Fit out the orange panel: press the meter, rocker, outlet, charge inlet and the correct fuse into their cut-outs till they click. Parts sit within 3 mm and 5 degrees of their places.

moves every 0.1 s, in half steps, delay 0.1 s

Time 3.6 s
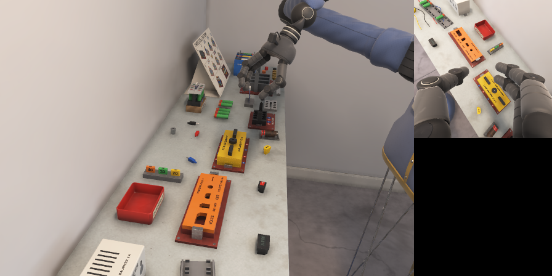C528 R539591508447579469435487575053t500460677i515535678m485535678e593551638

R502508466519498485500t500504500i500498500m500498500e470422447
R502510463519498488500t500518496i500489498m500489498e472422443
R504516446520494487500t500496502i500508502m500508502e468406422
R504524426525490486500i500507501m500507501e463388395
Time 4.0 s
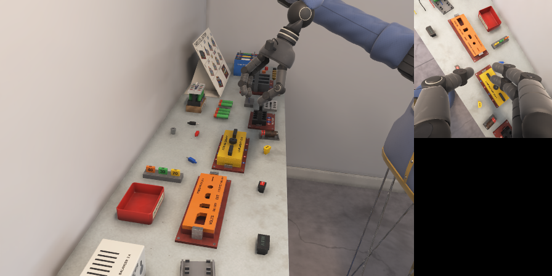C528 R540595499458589481431482570030t500473674i515526677m485526677e584526620

R502528410523486487500e466382377
R504536396515482493500e481388383
R507542391506478498500e489410393
R509542390501476502500t500499500e471460403
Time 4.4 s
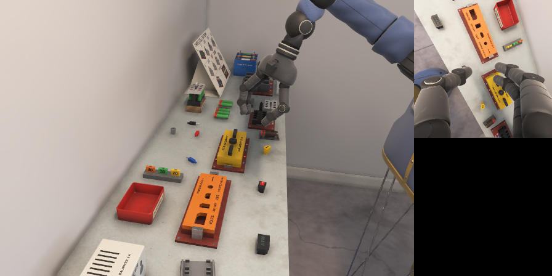C528 R540604477465593488422478558047t500465677i515534678m485534678e578500592

R508542388500476503500e452506414
R505546385497474502500e445530421
R504546384497474502500
R507544384499476498500
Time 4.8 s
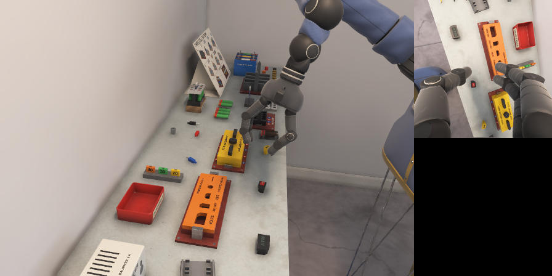C528 R540614453466592482413477543048t500464677i515535678m485535678e567502571

R507546384503478490500
R505552385511480481500
R501556393519480475500e462534365
R501566406522482473500e470536359
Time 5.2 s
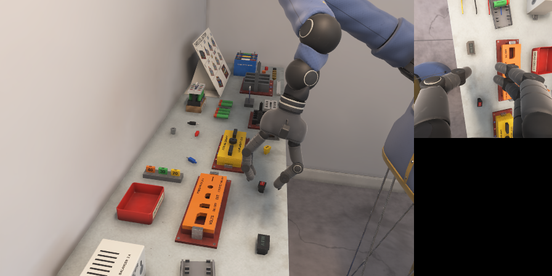C528 R541626429482597486405486527048t500464677i515535678m485535678e557510543

R503572422522486473500
R503576448519490478500
R501568472512492486500
R503548490
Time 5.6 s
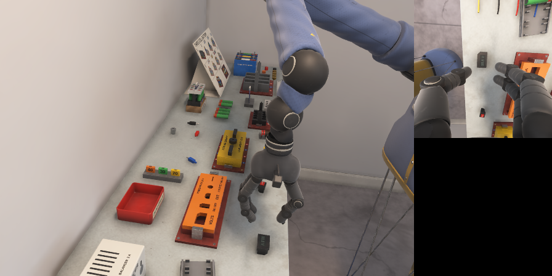C528 R541642417500600500401500517048t500464677i515535678m485535678e553519520

R503526498
hold
R503500500
R502498499500500500500
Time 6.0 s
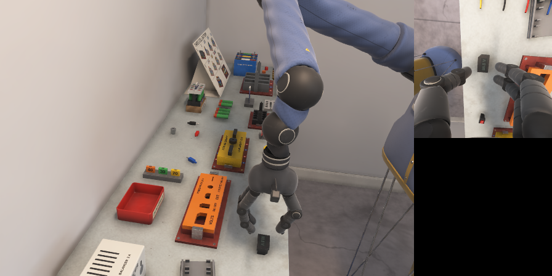C528 R541646417500600500401500517048t500464677i515535678m485535678e552522519

hold
hold
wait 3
R503496500
hold
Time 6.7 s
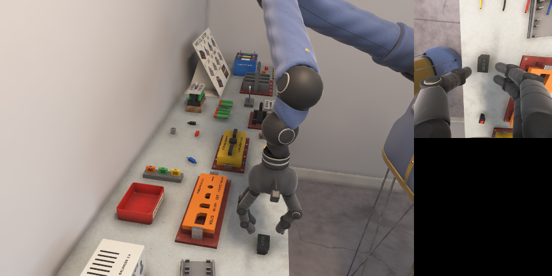C528 R541646417500600500401500517048t500464677i515535678m485535678e552522519

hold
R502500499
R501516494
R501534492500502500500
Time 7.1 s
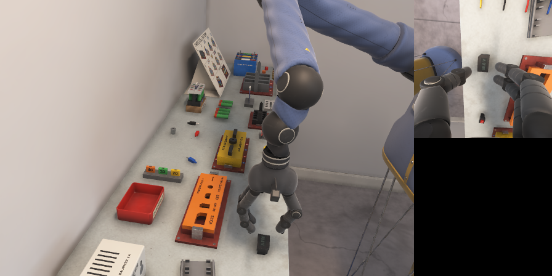C528 R541647417500600500401500517048t500464677i515535678m485535678e552522518

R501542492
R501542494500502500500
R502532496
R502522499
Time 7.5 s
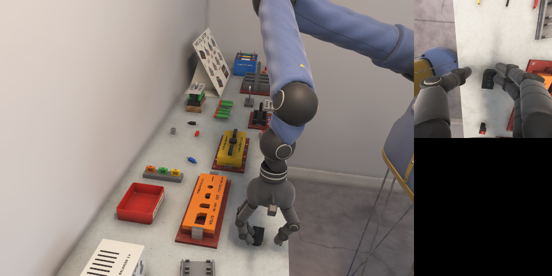C528 R541656416500600500402500518048t500464677i515535678m485535678e550528516

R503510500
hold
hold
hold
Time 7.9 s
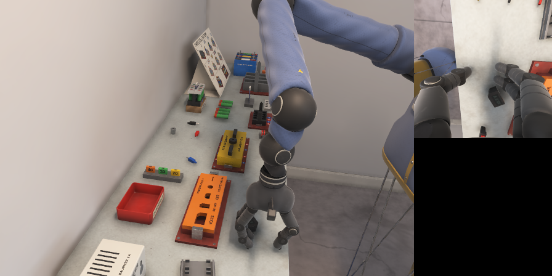C528 R541657416500600500402500518048t500464677i515535678m485535678e549529516

hold
hold
R502480499
R502462499
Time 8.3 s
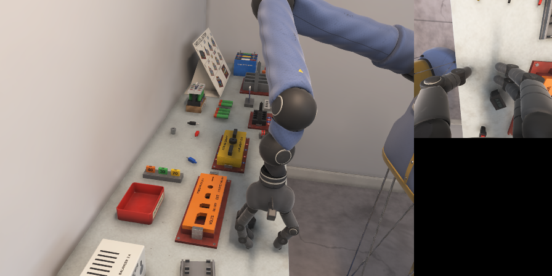C528 R541656416500600500402500518048t500464677i515535678m485535678e550529516

R502460499
R502472499
R502486499
hold
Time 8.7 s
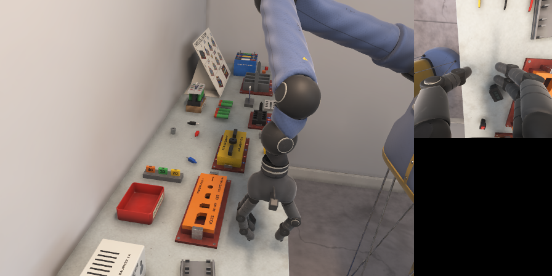C528 R541650416500600500402500518048t500464677i515535678m485535678e551525517

R502498499
hold
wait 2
R502474499
R500452503501506502500
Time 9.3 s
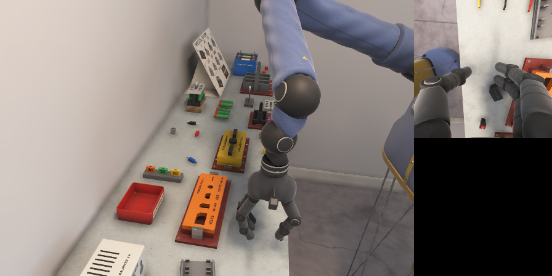C528 R541649416500600500402500518048t500464677i515535678m485535678e551523517

R498446517500530503500
R493454530497556502500
R490468536495576504500
R490484536495588504500
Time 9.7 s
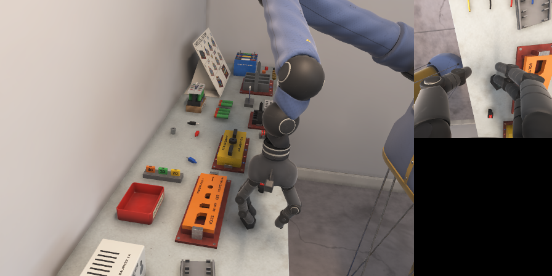C528 R540639420498600498411499546048t500464677i515535678m485535678e551521526

R493492530496592501500
R495496529496594501500
R492498526496592501500
R494500525496594498500e495518529
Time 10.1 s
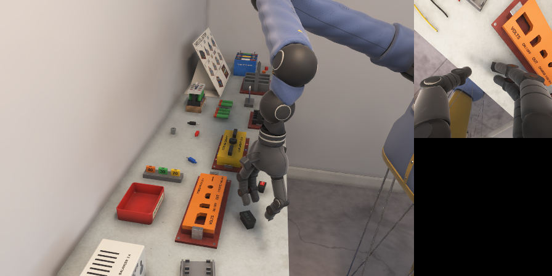C528 R538638428495600497462501592048t500464677i515535678m485535678e549527536

R494502525498592497500e505488516
R494504525498588497500e503492518
R494506522498590497500e505488514
R493512523499590496500e503494510
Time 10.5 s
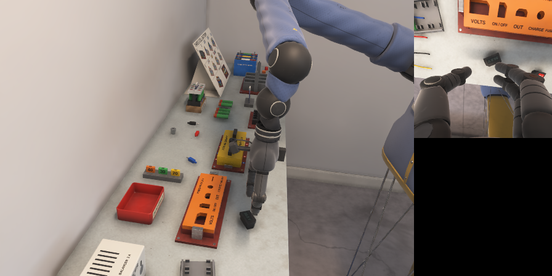C528 R536639433495600497529504596048t500464677i515535678m485535678e550525540

R493518520501590494500e499504506
R495524516502588493500e500500500
R497528512501578494500e506484491
R498530507502568496500e501492489
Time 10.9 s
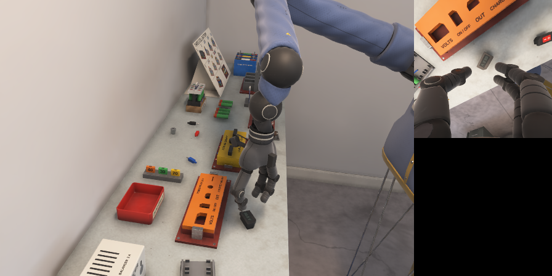C528 R534643438498600499582502557048t500464677i515535678m485535678e551523540

R501528502502544499500e495512494
R502524499500518500500
R503514500
hold
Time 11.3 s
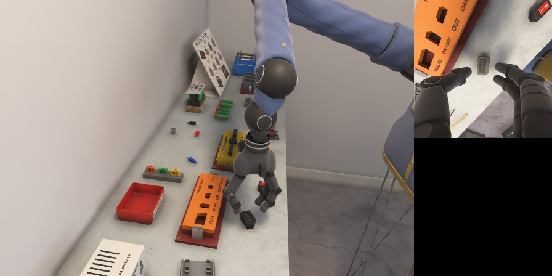C528 R534650439500600500595500533048t500464677i515535678m485535678e550526539

hold
R502498496
hold
hold
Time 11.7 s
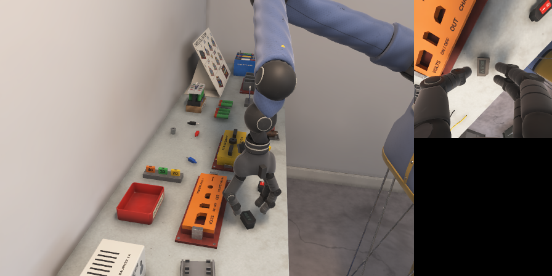C528 R534650439500600500594501533048t500464677i515535678m485535678e550526539

hold
R501518502
R500538503
R500538500
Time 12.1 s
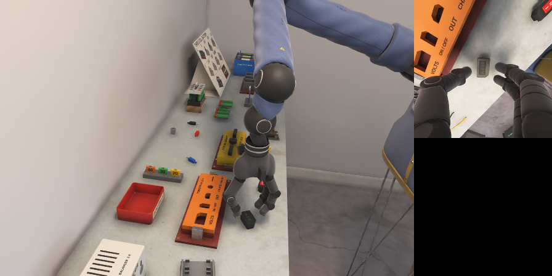C528 R534654439500600500594500533048t500464677i515535678m485535678e549529539

R502524499
R502510499
hold
hold
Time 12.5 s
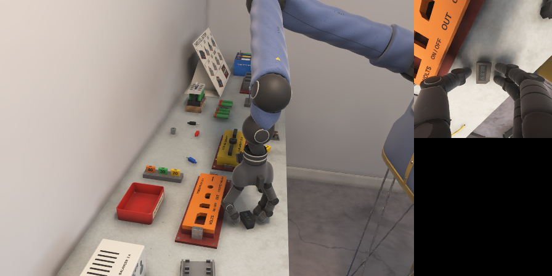C528 R534658440500600500594500533048t500464677i515535678m485535678e548531539

hold
R502498499502500499500
hold
hold
Rt500504500i500496500m500496500
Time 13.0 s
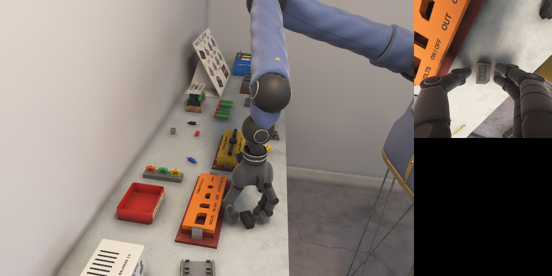C528 R534658440500600500594500533048t500464677i515535678m485535678e548531539

Rt500505500i500495500
Rt500505500m500495500
Rt500505500i500495500m500496500
Rt500505500i500495500m500496500
Rt500505500m500496500
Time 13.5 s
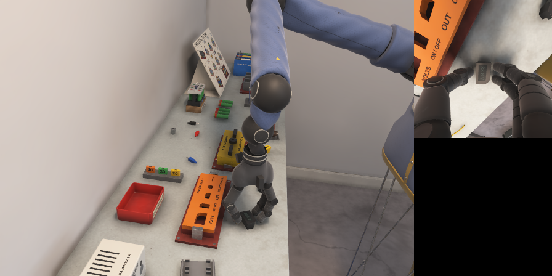C528 R534658440500600500594500533036t500470677i515529678m485529678e548531539

Rt500505500i500495500m500496500
Rt500505500i500496500m500496500
Rt500501500i500501500m500496500
Rt500505498i500497499m500497499
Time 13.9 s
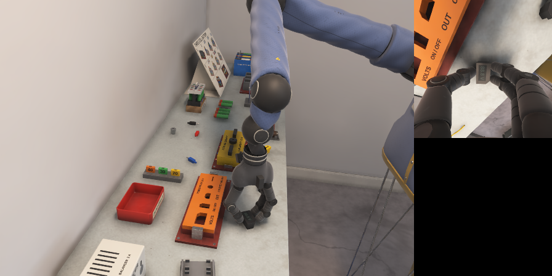C528 R534658440500600500594500533028t500475677i515525678m485526678e548531539

Rt500514495i500490497m500491497
Rt500522491i500482494m500485495
R502494496t500523490i500481493m500482494
R502474496t500523490i500480493
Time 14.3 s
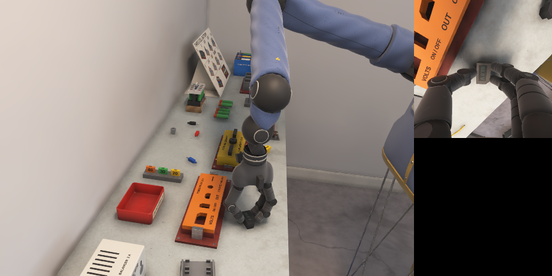C528 R534658440500600500594500533026t500477676i515525678m485525678e548531539

R500450497498496501500m500481494
R496432498496472505500t500522491e519448511
R489428496496444511500
R482438493496424518500
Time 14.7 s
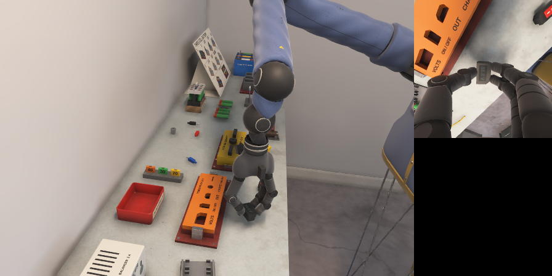C528 R533649439498600499591502541025t500477676i515524678m485525678e551524540

R473456491496412521500
R467470490500408520500e520456510
R463478488503408520500e520460500
R463484488508410517500
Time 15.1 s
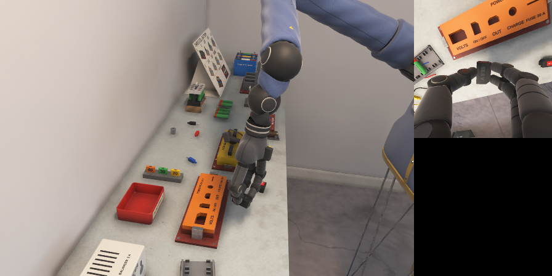C528 R526638438486599492540513591025t500477676i515524678m485525678e557509542

R463490488513410513500
R463494488514412512500
R463498488516412511500e512476466
R460498488518410507500e512476456
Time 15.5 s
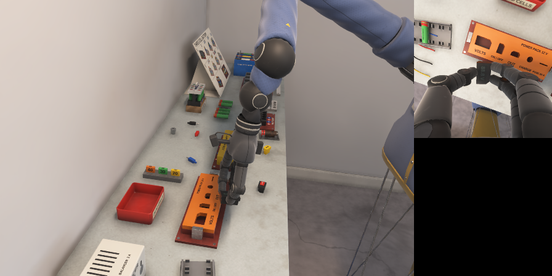C528 R517636435483598490473505596025t500477676i515524678m485525678e560503536

R459498486518412501500e509482446
R458502484518414494500e507490434
R456508486519416488500e507496417
R459516486516424488500e504506414
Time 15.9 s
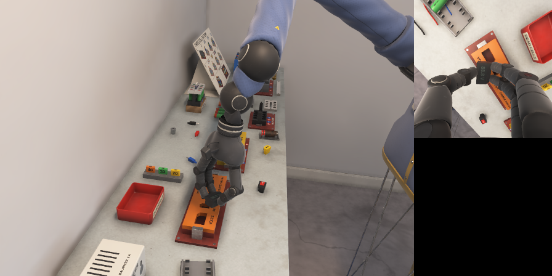C528 R508637433490599494420495559025t500477676i515524678m485525678e562500522

R463524488513432490500e500514422
R477528493508452494500
R491524494503476498500
R499516498
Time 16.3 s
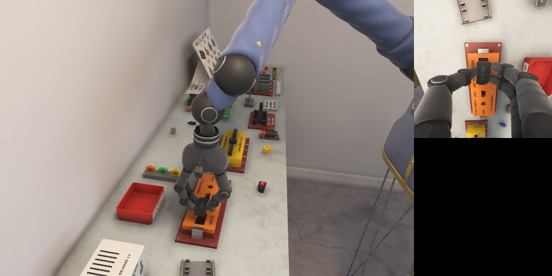C528 R501643431498600500402498520025t500477676i515524678m485525678e562502510

R503506500
hold
hold
hold
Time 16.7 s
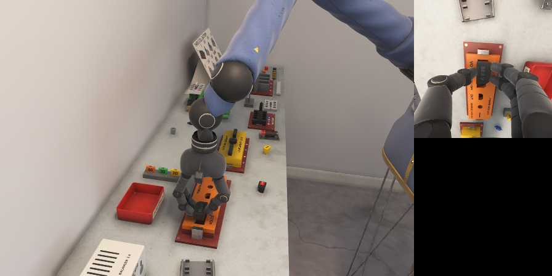C528 R501645431498600500402498519025t500477676i515524678m485525678e562503510

hold
R503500500
R504504499
R504506499
R504508499
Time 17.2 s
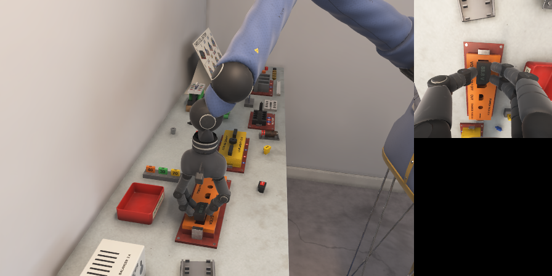C528 R501646431498600500402498519025t500477676i515524678m485525678e562503510

R504508499
R503508498
R502506499
R502506499
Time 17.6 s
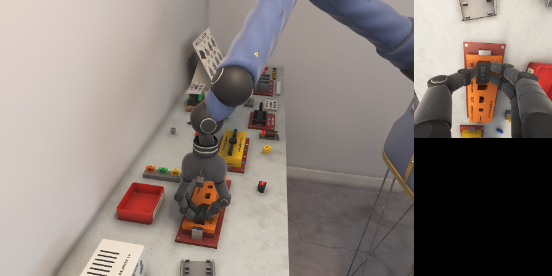C528 R502648431498600500402498519025t500477676i515524678m485525678e561505509

R502506499
R502506499
R504506499
R503502498
